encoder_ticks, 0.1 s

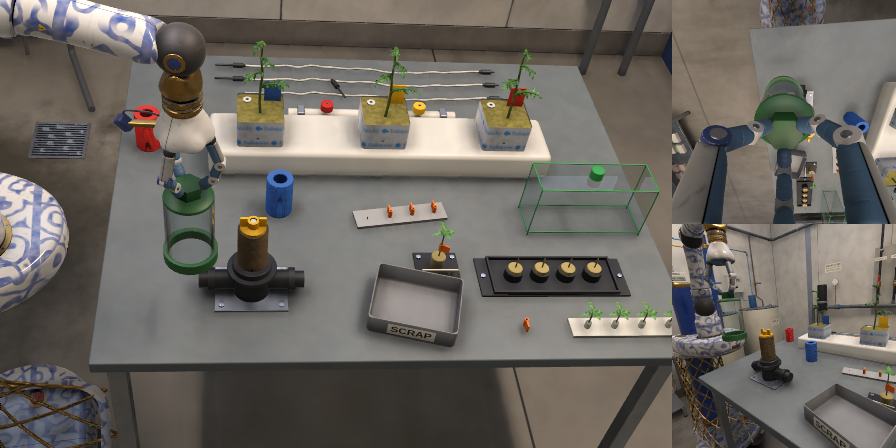R joints 31 8 14 91 -2 80 -66, 450 -129 347, 1 0 -100, 65 76 0, 33, tips 0 -24 146, 22 11 146, -22 13 146. Torso joints 589. Base. Camera 401 -1164 1326, 20 67 -72, 98 -19 9
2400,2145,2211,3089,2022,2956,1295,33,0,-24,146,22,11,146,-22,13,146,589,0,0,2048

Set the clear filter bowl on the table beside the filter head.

2401,2132,2185,3200,2026,2862,1448,18,0,5,130,-16,-5,119,13,-11,118,589,0,0,2048
